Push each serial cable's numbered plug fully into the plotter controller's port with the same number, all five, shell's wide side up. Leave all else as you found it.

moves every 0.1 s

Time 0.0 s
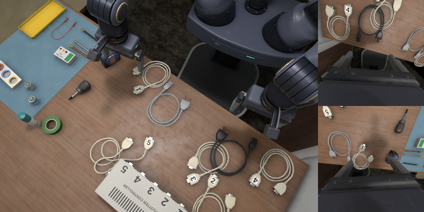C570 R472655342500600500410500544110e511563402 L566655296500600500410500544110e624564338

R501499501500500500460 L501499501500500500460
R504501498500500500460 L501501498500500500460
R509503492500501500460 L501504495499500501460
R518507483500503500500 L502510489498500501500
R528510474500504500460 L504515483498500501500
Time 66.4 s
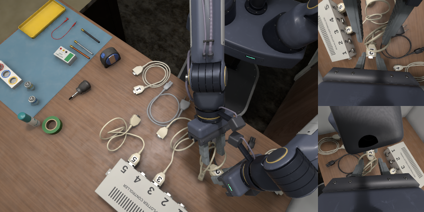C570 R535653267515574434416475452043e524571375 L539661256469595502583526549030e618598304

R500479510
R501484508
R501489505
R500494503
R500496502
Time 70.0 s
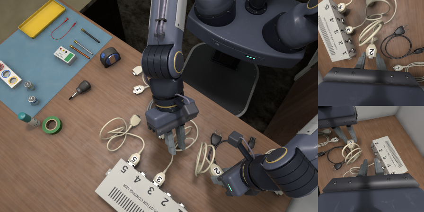C570 R512644271516574434416475452012e512570382 L539661256470595502583526549030e618598304

R532498504
R531498504
R532498504499500500500
R532498504
R532498504
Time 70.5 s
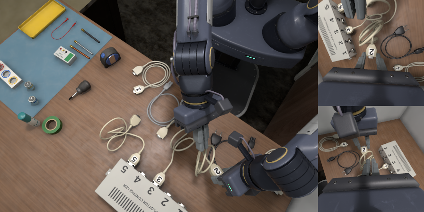C570 R528643272515573434416475452004e520567383 L539661256470595502583526549030e618598304

R530499502
R526501500
R519505496
R513508493
R506510490
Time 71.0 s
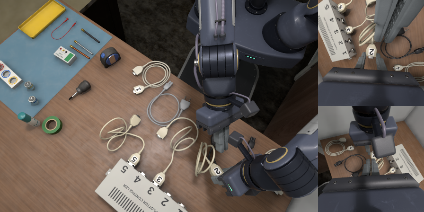C570 R539645271515573434416475452004e527566380 L539661256469595502583526549030e618598304

R503511490
R495510491
R487509495
R478507499
R473506502
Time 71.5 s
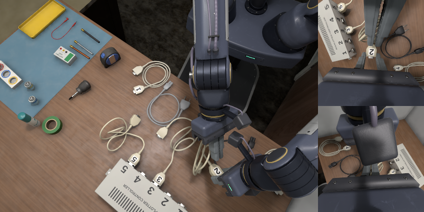C570 R537650267515573434416475452004e524570375 L539661256469595502583526549030e618598304

R470507503
R471510503
R473514502
R476517502
R478520502e484513494
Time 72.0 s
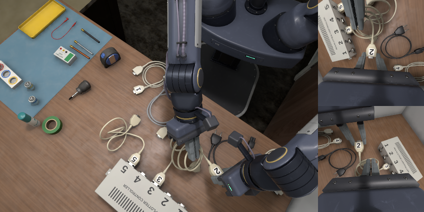C570 R522656267516573434416475452004e513575375 L539661256470595501583526549030e618598304

R480521501500500500497
R483525499 L501499501
R487525499
R493520500
R501509502499500500506
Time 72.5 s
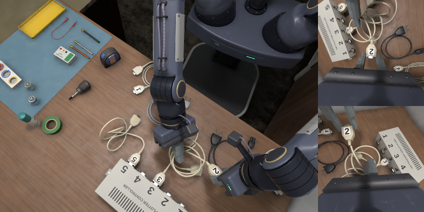C570 R514668267516573434416475452000e506582371 L539661256469595501583526549031e618598304

R510498505
R516488508500500501500
R522482508
R524480507
R524479504
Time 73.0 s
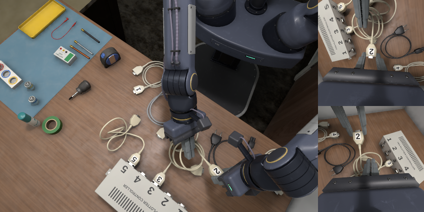C570 R522663270516573434416475452002e512576374 L540661256470595501583526549030e618598304

R524479501500500500540
R524480498500500500540
R523481496500500500527
R518487494
R514495494
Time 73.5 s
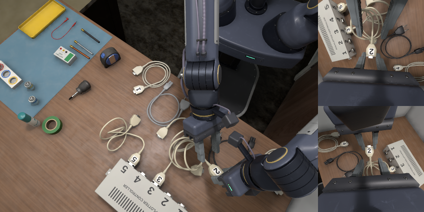C570 R532655269515573434416475452042e522571375 L539661256469595502583526549030e618598304

R509500495
R504501497
R500501498
R500501499
hold
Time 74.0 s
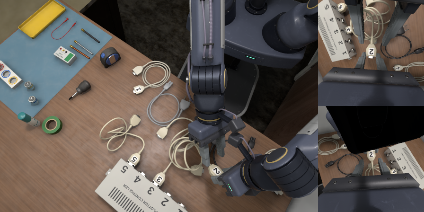C570 R535655266515573434416475452043e524572373 L539661256469595502583526549030e618598304

hold
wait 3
R500501500
R501503497
R501507494500499500500
R502509491
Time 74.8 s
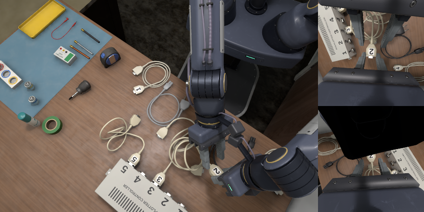C570 R536657264516573434416475452043e523573371 L540661256469595502583526549030e618598304

R502512490500499501500
R503511490499498501500
R502510492
R501507494
R501504497
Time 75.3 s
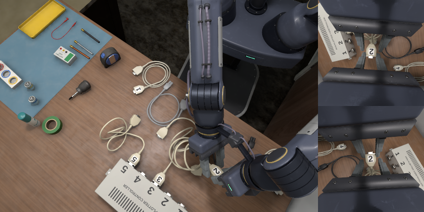C570 R536663259517573434417474450043e523578366 L539661256469595502583526549030e618598304

R501501498
hold
hold
hold
R500499502500500500478
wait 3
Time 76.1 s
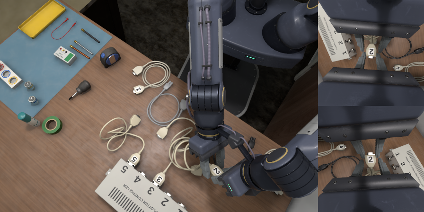C570 R537663259517573434417474450036e523579365 L539661256469595502583526549030e618598304

hold
hold
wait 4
L500499501500500500513
hold
hold
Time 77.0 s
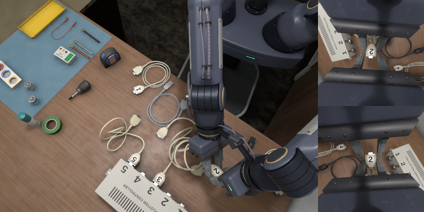C570 R537663259517573434417474450030e523579365 L539661255469595502583526549043e618598304

hold
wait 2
L502496501
R500500501 L503491501
R498501500502503499500 L506483501500499500500
R495503500504508497500 L507477500501496500500
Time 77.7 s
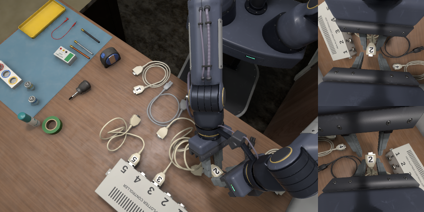C570 R536663259516574434417475451030e524579365 L541658255469595502583526549043e619597305

R491506499506515495500 L510473498502490499500
R487510499509521494500 L512472496503484499500
R485511498510525493500 L514472495503478499500
R484511498510527493500 L515472494504474499500
R483512499509528493500 L514472494504472500500
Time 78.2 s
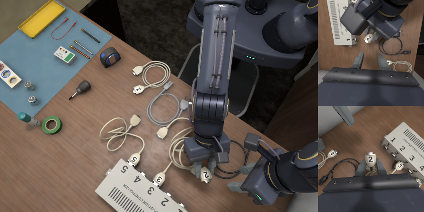C570 R530668258503582443402490482030e537581359 L547644253471596497565522573043e621590309

R482512499508529494500e534518484 L514472493504471500500
R483512499507530495500 L514472493504472500500
R484511499506530496500 L514472494504473501500
R482511499505531496500 L514473494503473501500
R483511499503530497500 L512476495503475501500
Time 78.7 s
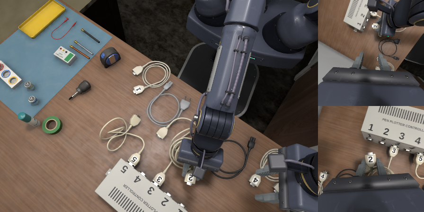C570 R521675257484589457406499534030e551592351 L554630249473596490521516596043e622584313

R484513498502526498500 L509482496502482501500
R486516497502521499500 L506487498501488501500
R488517496501514499500 L503493499500494500500
R491518495500507499500
R494513496500503500500
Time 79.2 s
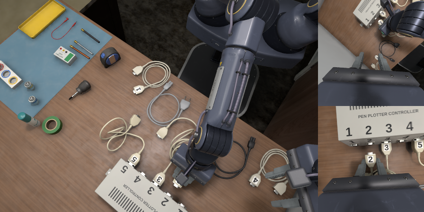C570 R514683254474590467421500562030e553604345 L557624247475596487501514599043e621583314

R497509498500501500500
R499503499
hold
hold
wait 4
R498500499
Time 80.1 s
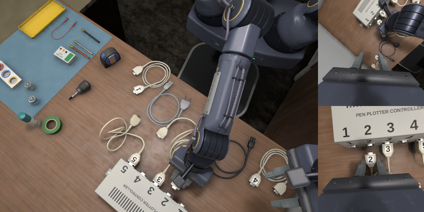C570 R514686253473591467422500562030e552607344 L557624247475596487501514599043e621583314

R496500497
R494500495
R493499495
R494499495
R495499496
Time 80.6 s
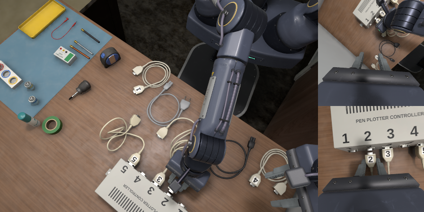C570 R511686251473591467422500562030e549610342 L557624247475596487502514599043e621583314

R497499497
R498499498
R497500498
R496500497
R495500495499500501500
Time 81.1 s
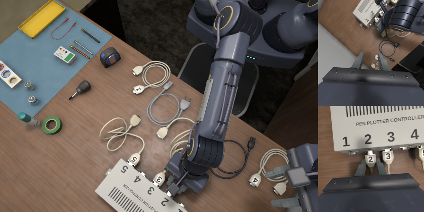C570 R510686249474591467422500563030e547613341 L557624247475596487501514599043e621583314

R494500494498500501500
R494500494
R494500495
R495500496
hold
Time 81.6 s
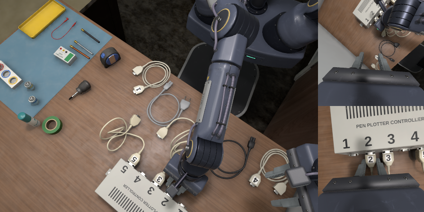C570 R510686249473591467422500563030e546614341 L557624247475596487502514599043e621583314

R498500499
R500499502499500500500
R501499503500500500500
hold
hold
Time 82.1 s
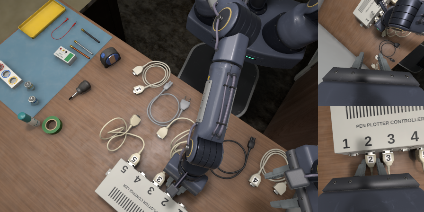C570 R510686249473591467422500563030e547613341 L557624247475596487502514599043e621583314

hold
R500499503500500500510
R500499503500500500509
hold
hold
R501499501
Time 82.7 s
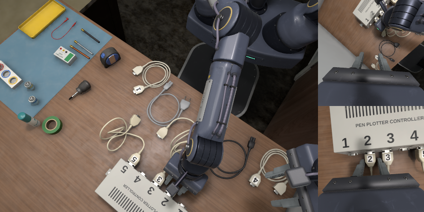C570 R510686249473590467422500563039e547612341 L557624247475596487501514599043e621583314

hold
hold
hold
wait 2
R500494502
R500488502
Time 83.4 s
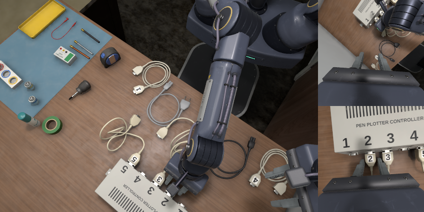C570 R510685249473591467422500563039e547612341 L557624247475596487501514599043e621583314

R501478503
R501471504 L500501502500499500500
R499462508 L500507504500496501500
R494458512 L500516507500492502500
R484458520501500499500 L500531510499485504500
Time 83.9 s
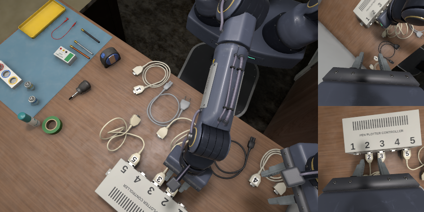C570 R509668252473590467422500563039e548603345 L557629248474595485493514599043e623581315

R473463528 L502544513499479506500
R462471535502501498500e486470517 L505553514499475507500e522490507
R456477539503501498500 L510556512500474508500e518493506
R453483541503501498500 L516556509500475510500
R452485543503501498500 L522556506500475510500
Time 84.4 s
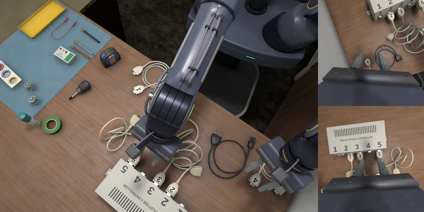C570 R488655271476593471423500564039e540586355 L562657253470591472450510586043e633576319

R452487545502501498500 L526554504500475510500
R453489545502501498500 L529551501500477510500
R454490545503501498500 L526543500500481509500
R453490546503501498500 L523538500500485507500
R453490547503501499500e476490517 L513525500500491504500
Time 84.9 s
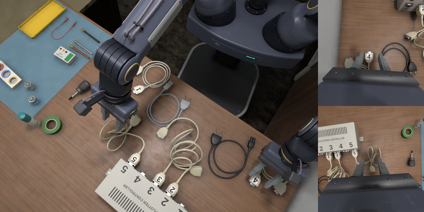C570 R464650294479595475424500565039e527576366 L575681253469587462423501564043e634577319

R455491546502501499500e477493516 L506513501
R455490545502501498500e476496516 L502505501
R455490545503501498500 L501502501499500500500
R455490545503501498500
R461492540502501498500 L500500501500500500500
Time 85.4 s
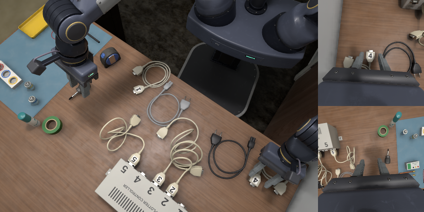C570 R444646315482596479425500566039e514574375 L575683253469586461422500563043e632578318

R470493531
R480495521501500500500
R491497510501500500500
hold
hold
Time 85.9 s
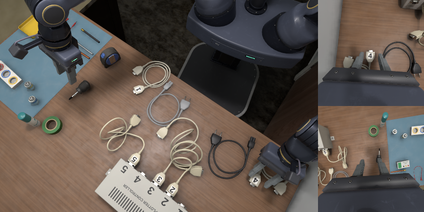C570 R434644324483597481425500566039e509574379 L575683253469587461422500563043e632578318

R501499501
hold
hold
hold
L501498500
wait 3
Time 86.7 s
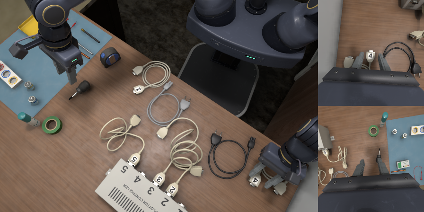C570 R434644324483597481425500566039e509574379 L575683253469587461422500563043e633578318

L500502501
L500506500
L501511500
L501514500
L501513500
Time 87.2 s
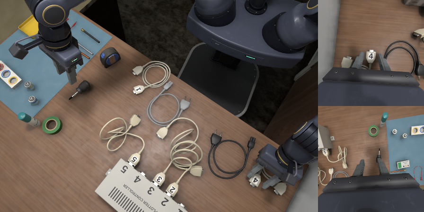C570 R434644324483597481425500566039e509574379 L575688253469587461422500563043e631580316

L500511500500500501500
L501507500
L501503501
L501500501
hold
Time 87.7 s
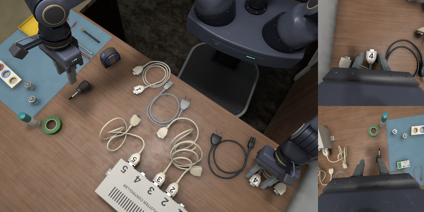C570 R434644324483597481425500566039e509574379 L575691253468586461422499563043e630581314

L500500500500499500478
hold
L500499501500500500500
hold
hold
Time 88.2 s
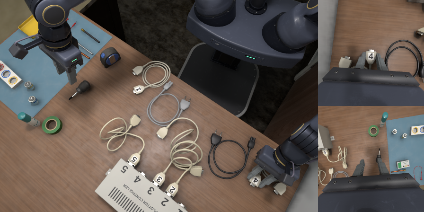C570 R434644324483597481425500566039e509574379 L575691253468587461422499563030e630581314

hold
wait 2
L501496501
L501491501
L500481501
L499472501
